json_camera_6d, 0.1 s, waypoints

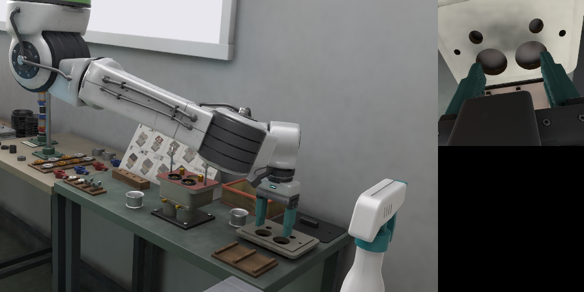R 135 198 1112, -9 97 24, 76 22 -61, 70. Base. Camera 1306, 8 -97 -24
{"arm": {"position": [0.135, 0.198, 1.112], "rotation": [0.646, -0.127, 0.752, 0.758, 0.217, -0.615], "gripper": 0.070}, "base": [0.000, 0.000, 0.000]}

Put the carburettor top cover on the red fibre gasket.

{"arm": {"position": [0.133, 0.219, 1.118], "rotation": [0.646, -0.127, 0.753, 0.759, 0.217, -0.614], "gripper": 0.031}, "base": [0.000, 0.000, 0.000]}
